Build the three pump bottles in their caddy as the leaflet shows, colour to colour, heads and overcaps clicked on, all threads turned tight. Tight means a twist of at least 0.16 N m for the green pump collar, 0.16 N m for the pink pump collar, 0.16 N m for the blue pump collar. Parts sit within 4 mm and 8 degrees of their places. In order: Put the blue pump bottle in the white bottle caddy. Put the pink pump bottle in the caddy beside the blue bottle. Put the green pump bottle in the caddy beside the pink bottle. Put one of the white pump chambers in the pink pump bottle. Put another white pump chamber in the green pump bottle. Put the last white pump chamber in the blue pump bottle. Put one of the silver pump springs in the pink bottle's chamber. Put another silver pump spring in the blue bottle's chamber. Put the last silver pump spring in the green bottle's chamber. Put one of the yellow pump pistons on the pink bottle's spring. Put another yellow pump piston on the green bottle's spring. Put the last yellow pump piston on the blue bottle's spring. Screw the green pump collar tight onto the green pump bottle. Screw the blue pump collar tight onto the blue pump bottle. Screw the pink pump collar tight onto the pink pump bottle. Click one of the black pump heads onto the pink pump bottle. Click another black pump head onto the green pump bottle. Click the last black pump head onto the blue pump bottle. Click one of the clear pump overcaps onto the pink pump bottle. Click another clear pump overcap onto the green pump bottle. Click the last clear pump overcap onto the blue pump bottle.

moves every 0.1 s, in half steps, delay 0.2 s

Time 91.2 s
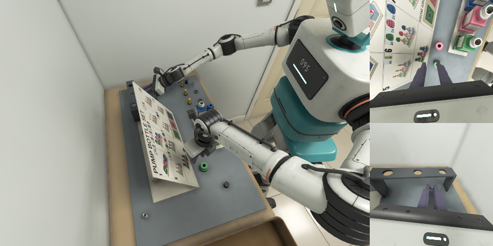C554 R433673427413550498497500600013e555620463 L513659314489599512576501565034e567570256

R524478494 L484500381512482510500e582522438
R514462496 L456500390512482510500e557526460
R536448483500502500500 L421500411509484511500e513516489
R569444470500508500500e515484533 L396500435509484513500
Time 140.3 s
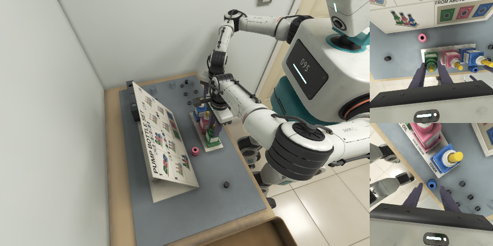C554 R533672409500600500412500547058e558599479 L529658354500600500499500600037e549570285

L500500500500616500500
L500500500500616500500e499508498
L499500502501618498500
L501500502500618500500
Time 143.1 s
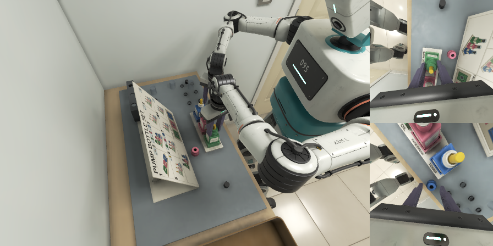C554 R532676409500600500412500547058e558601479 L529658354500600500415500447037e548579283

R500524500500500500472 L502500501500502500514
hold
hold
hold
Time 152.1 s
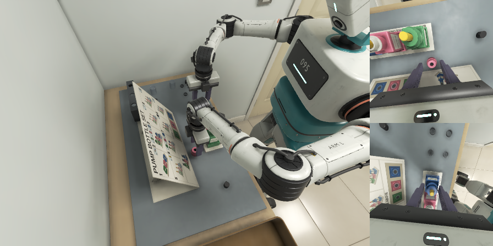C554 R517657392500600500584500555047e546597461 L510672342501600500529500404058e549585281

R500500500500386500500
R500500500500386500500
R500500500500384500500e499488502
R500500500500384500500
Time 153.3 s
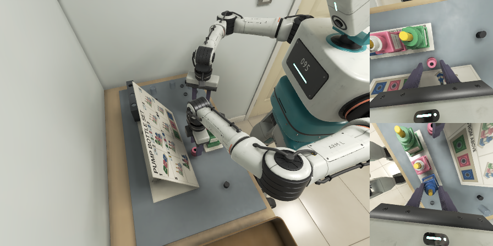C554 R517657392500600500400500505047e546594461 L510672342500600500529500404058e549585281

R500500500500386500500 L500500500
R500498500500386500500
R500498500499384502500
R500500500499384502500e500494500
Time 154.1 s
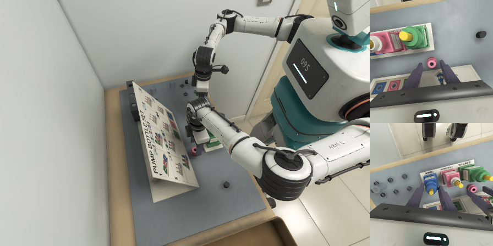C554 R517657392500600500512500401047e546592461 L510672342500600500529500404058e549585281

R500500500498402499482e500494500
R500500500500448500500
hold
hold
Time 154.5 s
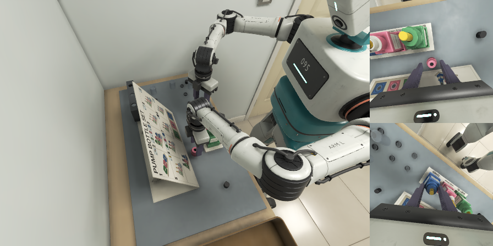C554 R517657392500600500577500436047e546591461 L510672342501600500529500404058e549584281

R500500500500500500500
hold
hold
hold
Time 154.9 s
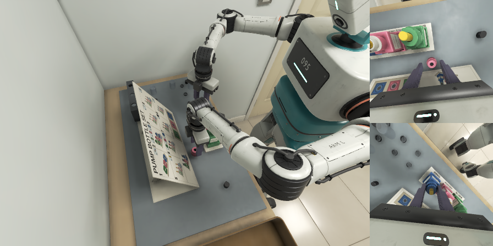C554 R517657392500600500578500438037e546591461 L510672342501600500529500404058e549585281

R500500500500548500500
R500500500500598500500
R498500499500614500500
R500500500500614500500e500500500
R500500500500616500500
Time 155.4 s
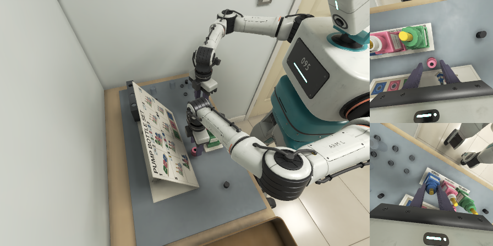C554 R517657392500600500532500405037e546593461 L510672342501600500529500404058e549585281

R501500498500616500500
R501500498500614500500
R501500498500614500500e500502500
R501500498498616499500
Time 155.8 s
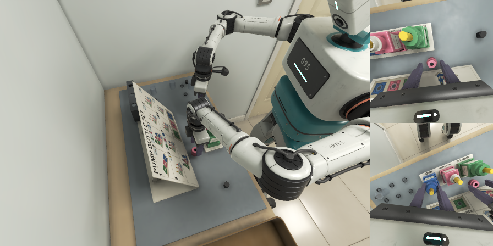C554 R517657392500600501457501410037e546593460 L510672342501600500529500404058e549585281

R499500498498616499500
R499500498498616501500
R499500496499616502500e501502502
R497500495498616501500
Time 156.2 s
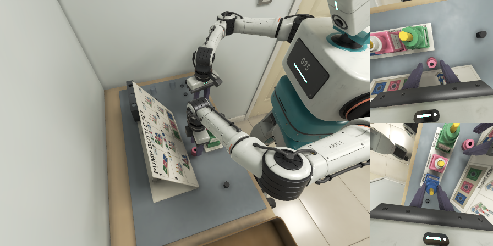C554 R517658392501600501401501485037e546595460 L510672342500600500529500404058e549585281

R497500497498614501500
R497502497499614502500
R496502499499616502500e501504502
R496502499499616502500
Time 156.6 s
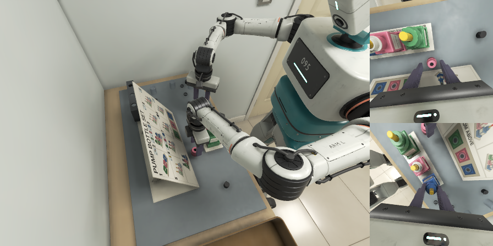C554 R517658392501600500418500557037e546596460 L510672342500600500529500404058e549585281

R496502499499616502500
R496502499499616502500
R496502499498616501500e502506501
R496502499498616501500
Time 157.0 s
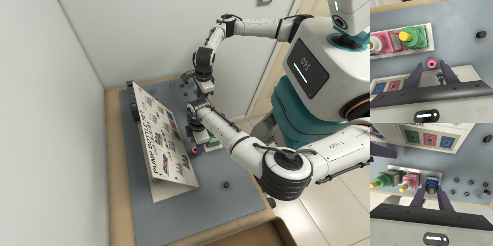C554 R517658392501600501492499600037e546597460 L510672342500600500529500404058e549585281

R496502499499616502500
R496502499499614502500e501506502
R496502499499614502500
R496502499499616502500
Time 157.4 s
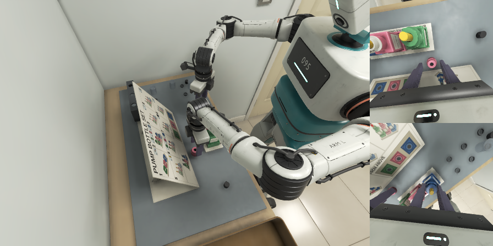C554 R517658392501600501571499571037e546598459 L510672342500600500529500404058e549585281

R496502499499608504500
R496502499499568504500
R496500499
R496500499498504501500
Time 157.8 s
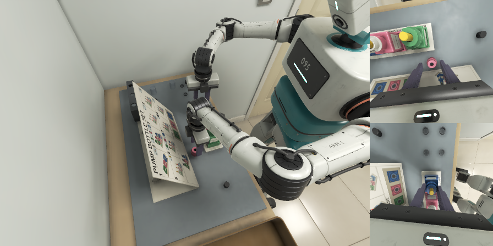C554 R517658392501600501600499498037e546601459 L510672342500600500529500404058e549585281

hold
R496500499499500502510
hold
hold
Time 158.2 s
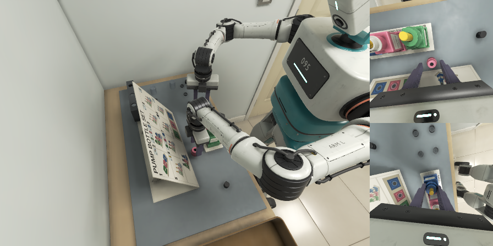C554 R517658392501600500600499493037e546601459 L510672342500600500529500404058e549585281

hold
hold
hold
R502500501499492502500
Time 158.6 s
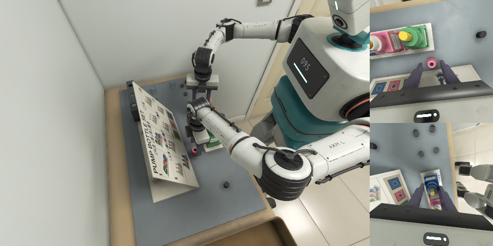C554 R517658391501600500600499493047e546601459 L510672342501600500529500404058e549585281

R500500500499452502500e501492504
R500502500500408500500
R500500500500388500500
R500500500500386500500
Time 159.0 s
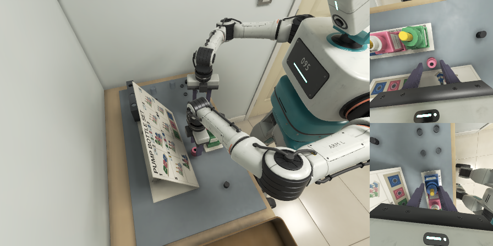C554 R517658392500600500598500518047e547600460 L510672342501600500529500404058e549584281

R500500500500386500500e498484501
R500500500500384500500
R500500500500384500500
R500500500500386500500
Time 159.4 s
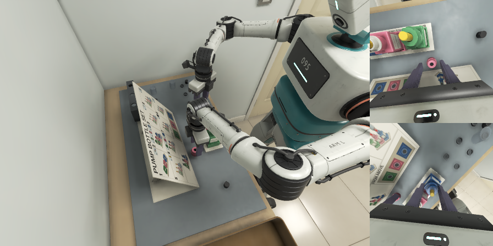C554 R517658392500600500550500587047e546597460 L510672342501600500529500404058e549585281

R500500500500386500500
R500500500500384500500
R500500500500384500500e499488502
R500500500500386500500
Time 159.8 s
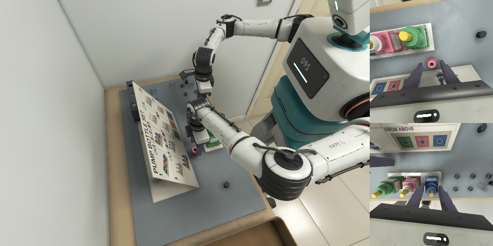C554 R517658391500600500465500594047e546597460 L510672342501600500529500404058e549585281

R500500500500386500500
R500500500500386500500
R500500500499386502500
R500500500499384502500e499490502
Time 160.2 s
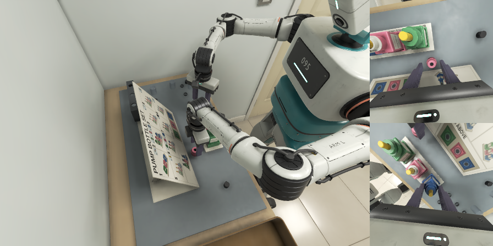C554 R517658391501600500406501534047e546595460 L510672342501600500529500404058e549585281

R499500502500384500500
R500498500500386500500
R500500500500386500500
R500500500500386500500e501492504
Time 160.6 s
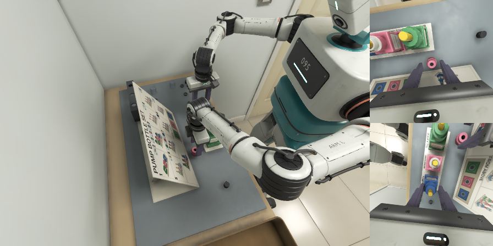C554 R517658392500600500413500450047e546594460 L510672342501600500529500404058e549585281

R500500500500386500500
R500500500499384502500
R500500500498384499500
R500500500500386500500e500494500
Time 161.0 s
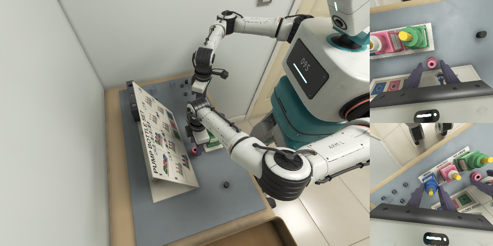C554 R517658392500600500482500402047e546593460 L510672342501600500529500404058e549585281

R500500500500386500500
R500500500500392500482
R500502500500434500500
R500500500500476500500
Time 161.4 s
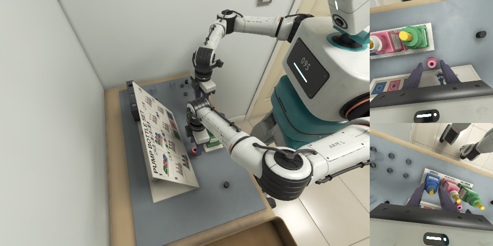C554 R517658392500600500563500422047e546592460 L510672342501600500529500404058e549585281

hold
hold
hold
hold
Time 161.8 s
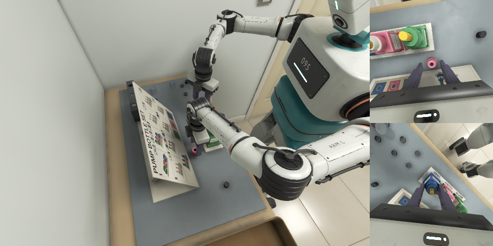C554 R517658392500600500577500437037e546592460 L510672342501600500529500404058e549585281

hold
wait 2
R500500500500550500500e500496500
R500500500500598500500
R498500499500614500500
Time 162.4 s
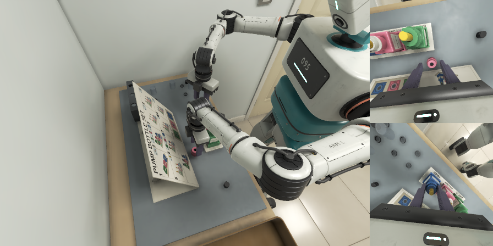C554 R517658392500600500574500433037e546592460 L510672342501600500529500404058e549584281

R498502499500614500500
R499500498499614502500e500500500
R499500498499614502500
R499500498499614502500
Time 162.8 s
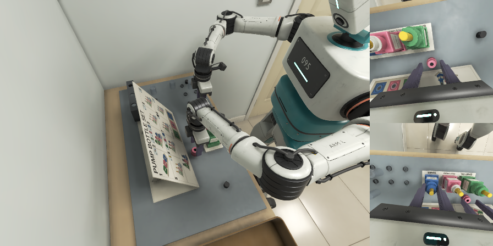C554 R517658392500600501487501401037e546593460 L510672342501600500529500404058e549584281

R499500498498616499500
R499500498498616501500e500502500
R499500498499614502500
R499500498499614502500
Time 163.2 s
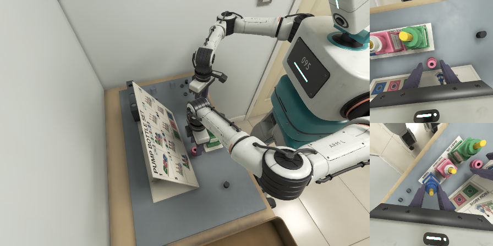C554 R517658392501600501422501437037e546594460 L510672342500600500529500404058e549584281

R497500497498616501500
R497500497498616501500e501504502
R497502497499614502500
R497502497501614502500
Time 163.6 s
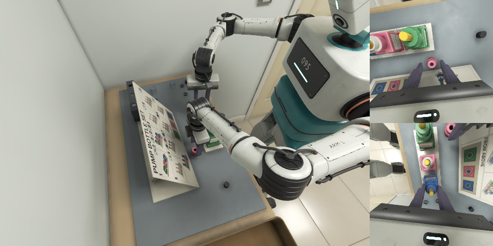C554 R517658392501600500402501519037e546595460 L510672342500600500529500404058e549585281

R496502499499616502500
R496502499499616502500e501504502
R498502499499614502500
R498502499500614500500
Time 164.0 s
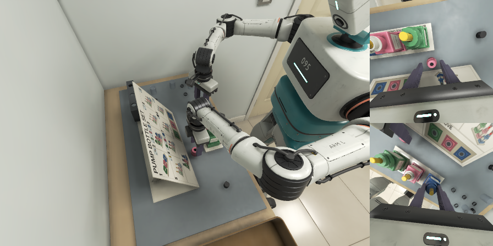C554 R517658392501600500461500592037e546596460 L510672342500600500529500404058e549585281

R498502499500616500500
R498502499500616500500e501502502
R498502499500614500500
R499502498498614501500
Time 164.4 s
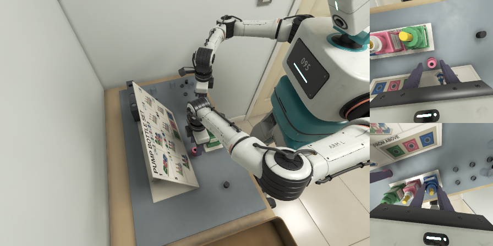C554 R517658392500600501535499594037e546598460 L510672342500600500529500404058e549585281

R499502498498616501500
R499502498498616501500
R497502497499608502500
R497502497499570502500
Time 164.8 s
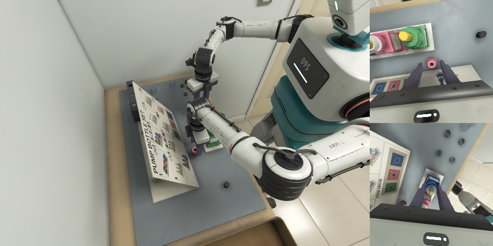C554 R517658392501600501594499534037e546600459 L510672342500600500529500404058e549585281

hold
hold
R498500501499502502500
hold
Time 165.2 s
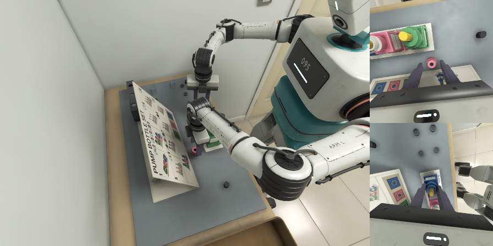C554 R517659391501600500600499495037e546601459 L510672342500600500529500404058e549585281

hold
L496508499
L492518498
L494534498
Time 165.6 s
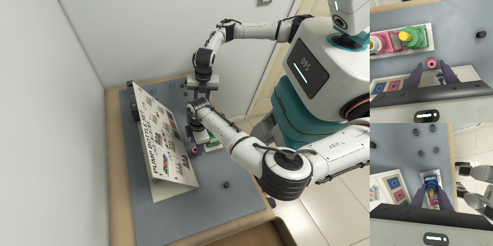C554 R517659391501600500600499494037e547601459 L510673342500600500529500404058e549585281

L498544499
L500538500
R498500501499502502514 L500524500501500502472
Re499492502 L500510500
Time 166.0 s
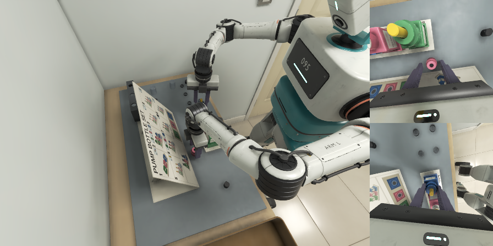C554 R517659391501600500600499494037e547601459 L509681341501600500529500404058e548590282

hold
hold
hold
L500500500
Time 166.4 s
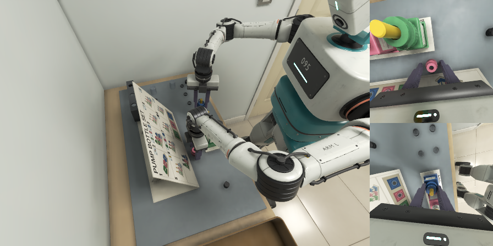C554 R517659392500600500600500494051e547600460 L509682341500600500529501404042e548590281

R500498500 L500498500
R500482500 L500480500500500500493
R500458500500496500491 L500458500500494500500
R499426502502482499500e497486497 L500444500500456500500e501466496
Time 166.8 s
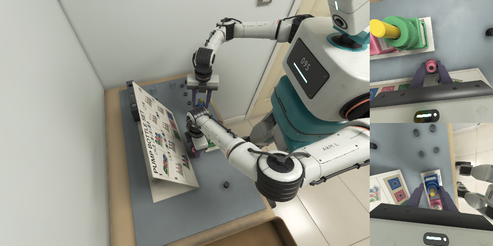C554 R517657392500600500600500493051e547600460 L509680341499600500529501404037e549589281

R492408508504466499500e490428493 L499438502501418498500e500462500
R467430528508450500500e493418502 L501438502499400498500e502462499
R440462552510440503500 L501438502498396499500e502468501
R422502561510434503500 L502438507500396500500e504462499
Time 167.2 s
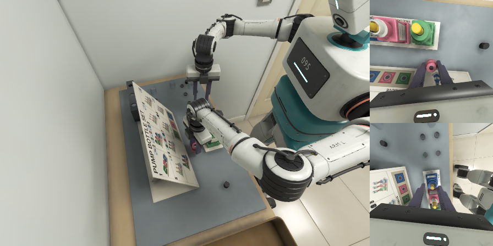C554 R515642393499600502599500512042e545588459 L509669342500600501566501424037e549582280

R408524559507432504500 L504440509501396498500
R402530553507430506500 L506440510501394498500
R396528552508430508500 L505440512500394500500e504460507
R395524547508432508500 L508442517500396500500e502458515
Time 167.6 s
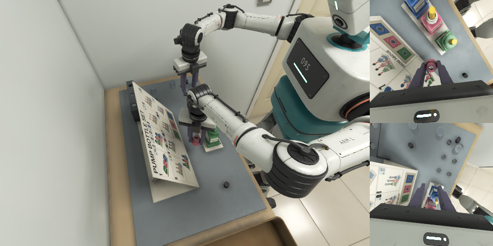C554 R497643406495600507582500558042e545587460 L510655343500600500600500494037e550574280

R394524545506432510500 L511444522501396498500e501464519
R394534543505432512500 L512448530501394498500e502464523
R400548538503432511500 L514454537501394498500e502462530
R414568532503432511500 L519466543500396500500e500464535
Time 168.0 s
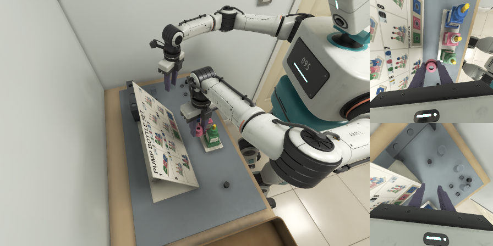C554 R474648416486599506542500591042e544588455 L512643347500600500574500567037e551565284

R431582524501434513500 L523478550500396500500e499470539
R453584514501440513500 L525490557501394498500e498474545
R473576507499452510500 L525498557501394498500e499476548
R487556501500466506500 L524504557500396500500e501478548
